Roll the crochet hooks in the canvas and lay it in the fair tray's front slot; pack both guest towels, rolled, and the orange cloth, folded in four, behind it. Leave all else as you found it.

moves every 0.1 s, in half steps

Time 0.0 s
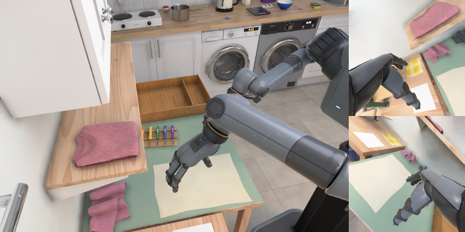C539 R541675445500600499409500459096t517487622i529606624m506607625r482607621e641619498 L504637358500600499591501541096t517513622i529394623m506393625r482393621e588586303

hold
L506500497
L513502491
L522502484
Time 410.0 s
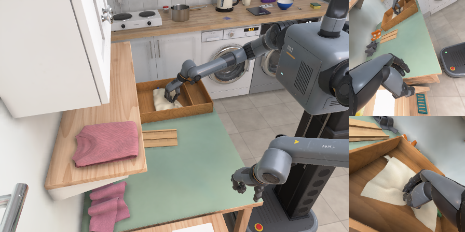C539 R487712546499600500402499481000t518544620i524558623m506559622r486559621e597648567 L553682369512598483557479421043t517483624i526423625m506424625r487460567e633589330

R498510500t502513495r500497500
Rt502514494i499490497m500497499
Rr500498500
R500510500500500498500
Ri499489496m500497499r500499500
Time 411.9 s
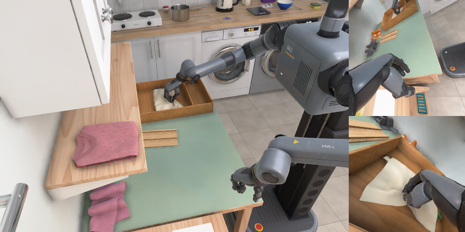C539 R486712546500600500402500481000t517544620i524557623m506557623r487555621e596648567 L553682369512598483557479421043t517483624i526423625m506424625r487460567e633589330

R496476500
R494470499i499488496
R490468499500500498500
R488468499t503516494m500496499
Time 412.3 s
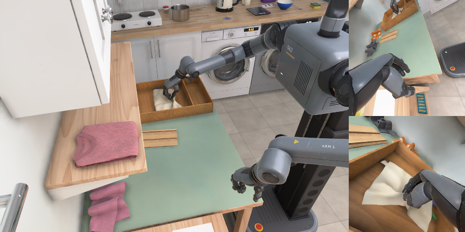C539 R484706546500600500402500481000t517544620i524557624m506557623r487555621e595646568 L553682369512598483557479421043t517483624i526423625m506424625r487460567e633589330

R484466498t503516493r500499500
R482466498500500498500t503517493i499487495
R480466498m500495498r500498500
R477468496500500498500
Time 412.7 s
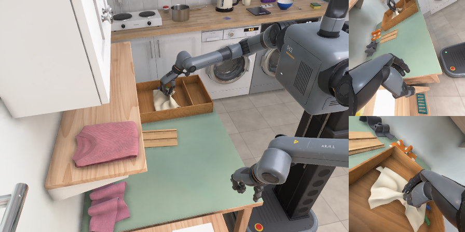C539 R480699545501600500402501481000t517545621i524557624m506557623r487554621e591643568 L553682369512598483557479421043t517483624i526423625m506424625r487460567e633589330

R476472497502500496500t503517492
R474472497
R472474497500500498500
R472474497500500498500
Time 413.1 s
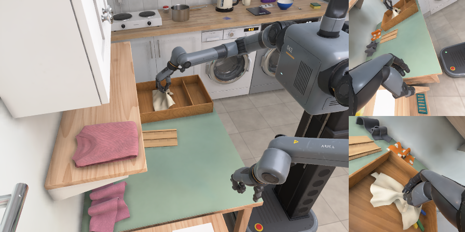C539 R475692545504600501402504481000t517545621i524557624m506557624r487553621e585641567 L553682369512598483557479421043t517483624i526423625m506424625r487460567e633589330

R472476497
R469476495500500498500
R469478495
R469478493502500498500
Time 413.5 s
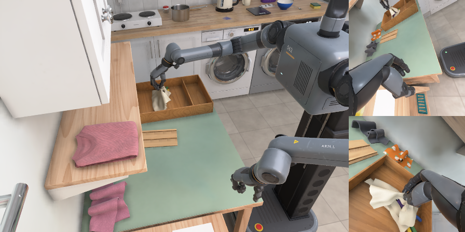C539 R468687544505600500402505481000t517545621i524557624m506557624r487553621e578640565 L553682369512598483557479421043t517483624i526423625m506424625r487460567e633589330

R471482495502500498500
R473482495
R479488496500500498500
R484488498
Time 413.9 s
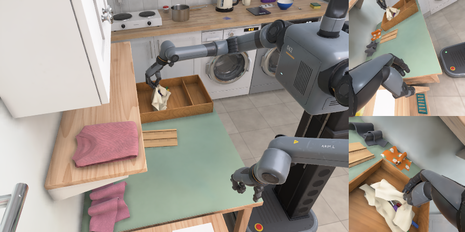C539 R462684543507600501402507481000t517545621i524557624m506557624r487553621e571638562 L553682369512598483557479421043t517483624i526423625m506424625r487460567e633589330

R488490499
R492494499
hold
hold
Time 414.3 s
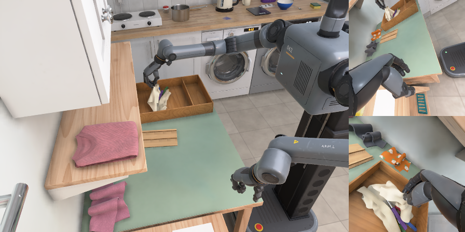C539 R460682542507600501402507481000t517545621i524557624m506557624r487553621e569637561 L553682369512598483557479421043t517483624i526423625m506424625r487460567e633589330

hold
hold
hold
hold
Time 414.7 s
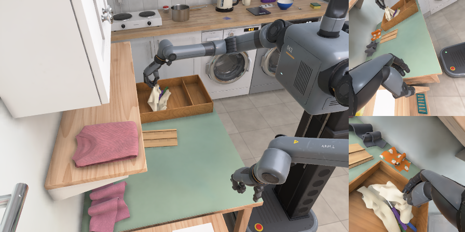C539 R460682542507600501402507481000t517545621i524557624m506557624r487553621e569637561 L553682369512598483557479421043t517483624i526423625m506424625r487460567e633589330

hold
hold
hold
hold
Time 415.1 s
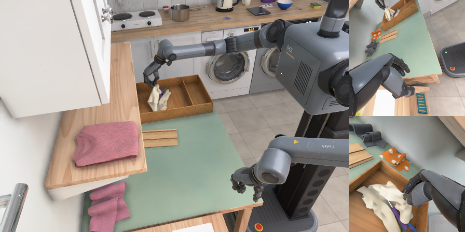C539 R460682542507600501402507481000t517545621i524557624m506557624r487553621e569637561 L553682369512598483557479421043t517483624i526423625m506424625r487460567e633589330

hold
hold
hold
hold
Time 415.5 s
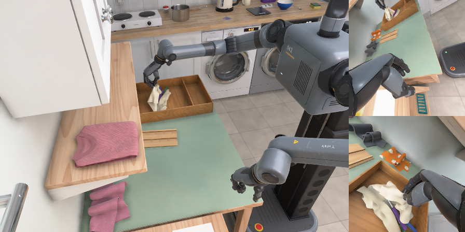C539 R460682542507600501402507481000t517545621i524557624m506557624r487553621e569637561 L553682369512598483557479421043t517483624i526423625m506424625r487460567e633589330

R500496502
R498494502
R498490504
R499488506
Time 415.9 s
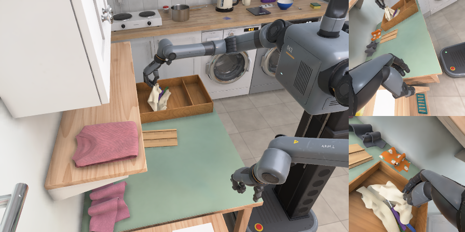C539 R460681543507600501402507481000t517545621i524557624m506557624r487553621e569637561 L553682369512598483557479421043t517483624i526423625m506424625r487460567e633589330

R497484506500500502500
R497482508
R495478511500500502500
R495476511
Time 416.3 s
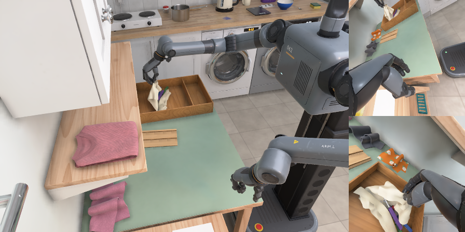C539 R459677545506600501402506481000t517545621i524557624m506557624r487553621e569635561 L553682369512598483557479421043t517483624i526423625m506424625r487460567e633589330

R495476511500500502500
R497476510
R497474510498500502500
R497474508
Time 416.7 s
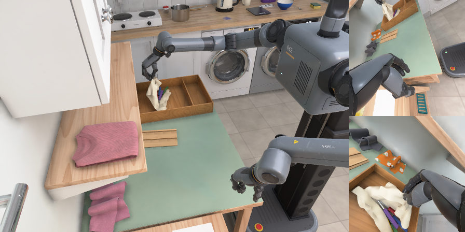C539 R458672547505600501402505481000t517545621i524557624m506557624r487553621e568633562 L553682369512598483557479421043t517483624i526423625m506424625r487460567e633589330

R499474508500500504500
R501474508500500504500
R501474508498500504500
R501474506498500504500
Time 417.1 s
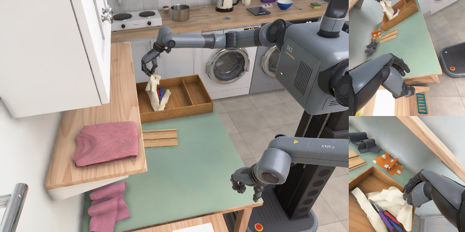C539 R458666549502600500402502481000t517545621i524557624m506557624r487553621e569632564 L553682369512598483557479421043t517483624i526423625m506424625r487460567e633589330

R501474506500500504500
R503474506500500504500
R503476506498500504500
R502478504
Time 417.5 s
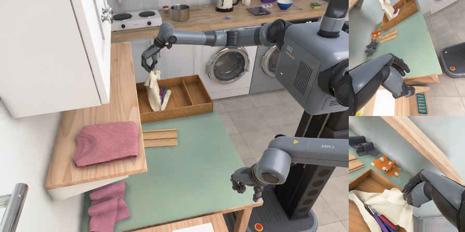C539 R458661550499600500402499481000t517545621i524557624m506557624r487553621e570630565 L553682369512598483557479421043t517483624i526423625m506424625r487460567e633589330

R500482504500500502500
R500486504500500502500
R500490502
R502492502
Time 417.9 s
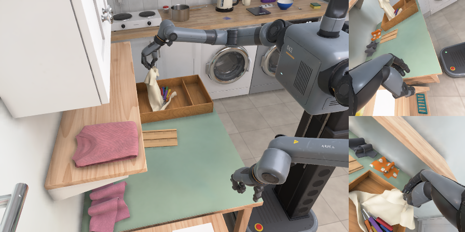C539 R459658551497600500402497481000t517545621i524557624m506557624r487553621e570630566 L553682369512598483557479421043t517483624i526423625m506424625r487460567e633589330

R502496502500500502500
R500498500
hold
hold
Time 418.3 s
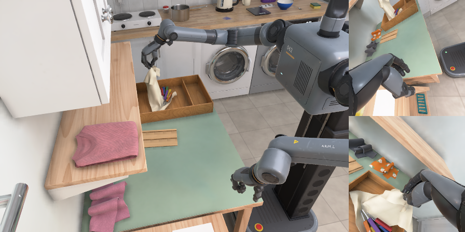C539 R459657551497600500402497481000t517545621i524557624m506557624r487553621e571629566 L553682369512598483557479421043t517483624i526423625m506424625r487460567e633589330

hold
hold
hold
hold
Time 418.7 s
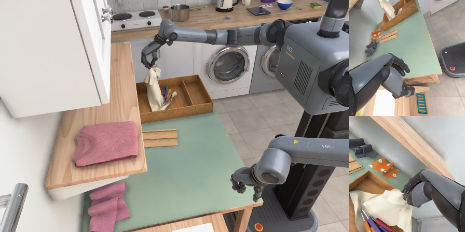C539 R459657551497600500402497481000t517545621i524557624m506557624r487553621e571629566 L553682369512598483557479421043t517483624i526423625m506424625r487460567e633589330

hold
hold
hold
hold
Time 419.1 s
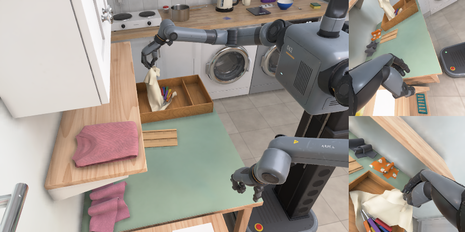C539 R459657551497600500402497481000t517545621i524557624m506557624r487553621e571629566 L553682369512598483557479421043t517483624i526423625m506424625r487460567e633589330

hold
hold
hold
R502498498
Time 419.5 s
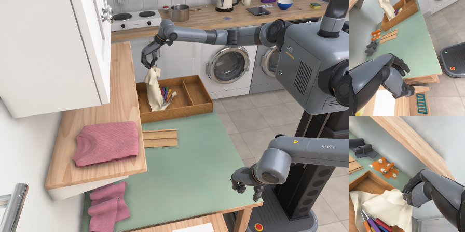C539 R459657551497600500402497481000t517545621i524557624m506557624r487553621e571629566 L553682369512598483557479421043t517483624i526423625m506424625r487460567e633589330

R504494496
R506490495498500500500
R505486493498500502500
R505484491
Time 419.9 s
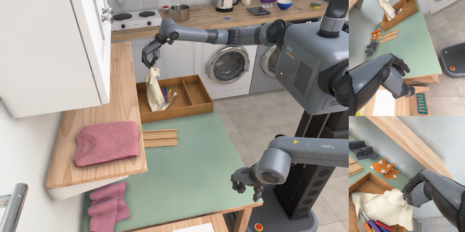C539 R460655549496600499402496481000t517545621i524557624m506557624r487553621e572629567 L553682369512598483557479421043t517483624i526423625m506424625r487460567e633589330

R507480489500500502500
R509476487498500504500
R510474485
R510474485498500502500
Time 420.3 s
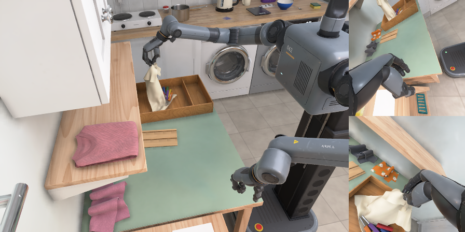C539 R461650546494600498402493481000t517545621i524557624m506557624r487553621e573629568 L553682369512598483557479421043t517483624i526423625m506424625r487460567e633589330

R510474485498500504500
R510474483
R510476483500500502500
R510474485498500504500
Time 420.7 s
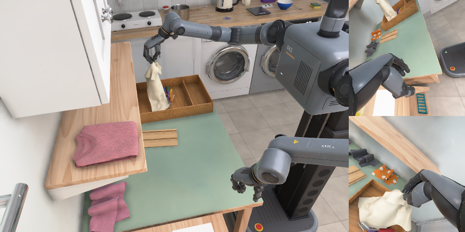C539 R464645543491600498402491481000t517545621i524557624m506556624r487553621e574628569 L553682369512598483557479421043t517483624i526423625m506424625r487460567e633589330

R512476485
R512476483500500502500
R512476483500500504500
R512476483498500504500e509494507
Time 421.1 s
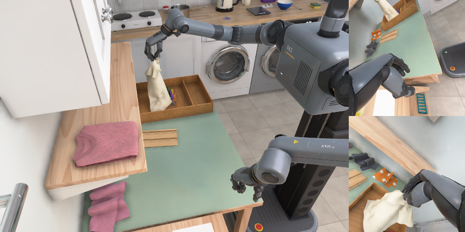C539 R466639539488599497403488481000t517545621i524557624m506556624r487553621e576628570 L553682369512598483557479421043t517483624i526423625m506424625r487460567e633589330

R512478483e507492507
R512478481498500502500
R514478480498500504500
R514478482500500504500
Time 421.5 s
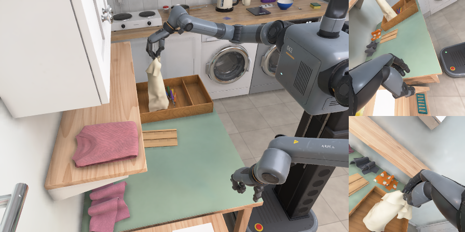C539 R469635535486599497403485482000t517545621i524557624m506556624r487553621e577626571 L553682369512598483557479421043t517483624i526423625m506424625r487460567e633589330

R512476483500500504500
R512476481
R512478481498500502500
R512478481498500504500
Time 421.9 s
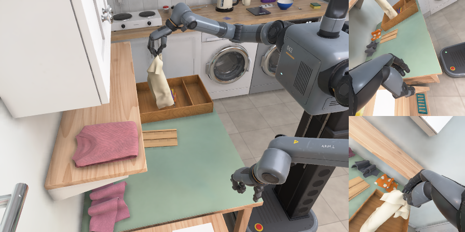C539 R472630531483599496403483482000t517545621i524557624m506556624r487553621e577626572 L553682369512598483557479421043t517483624i526423625m506424625r487460567e633589330

R514480482
R512480485498500502500
R511482487498500504500
R509486489
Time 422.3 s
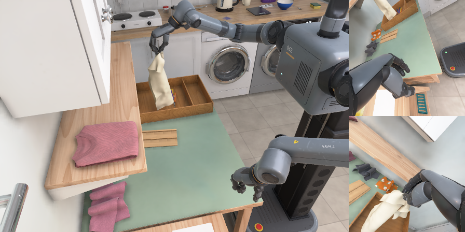C539 R474625527480598495404480482000t517545621i524557624m506556624r487553621e578625572 L553682369512598483557479421043t517483624i526423625m506424625r487460567e633589330

R507490489
R505490491
R504494496
R502496498500500502500
